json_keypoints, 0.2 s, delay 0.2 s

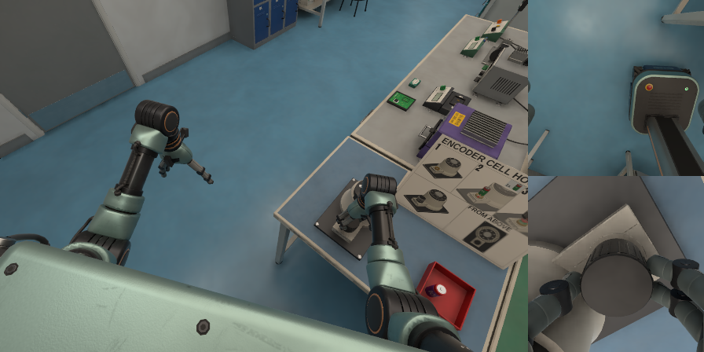R 513 -206 884, 0 0 -100, -50 87 0, 48, tips 0 -33 146, 12 32 147, -12 32 147. L 459 345 1060, 0 0 -100, 0 -100 0, 126, tips 0 75 145, 12 -74 147, -12 -74 147. Base. Camera 123 17 1664, 54 13 -83, 24 -97 0
{"right": {"points": [512.7, -205.1, 1004.0, 529.5, -235.2, 884.1, 495.6, -175.9, 883.9], "thumb": [0.0, -33.4, 145.6], "index": [11.5, 31.6, 146.6], "middle": [-11.5, 32.2, 146.6]}, "left": {"points": [458.3, 345.8, 1179.9, 458.7, 272.3, 1060.2, 458.7, 418.4, 1059.7], "thumb": [0.0, 75.2, 145.4], "index": [11.5, -74.1, 146.5], "middle": [-11.5, -74.1, 146.5]}, "base": [0.0, 0.0, 0.000]}

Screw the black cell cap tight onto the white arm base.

{"right": {"points": [513.1, -205.0, 1003.5, 524.9, -227.8, 883.6, 500.6, -183.4, 883.4], "thumb": [0.0, -12.6, 140.3], "index": [11.5, 16.6, 142.6], "middle": [-11.5, 17.8, 143.5]}, "left": {"points": [458.1, 346.0, 1179.9, 458.6, 272.5, 1060.2, 458.6, 418.6, 1059.7]}}
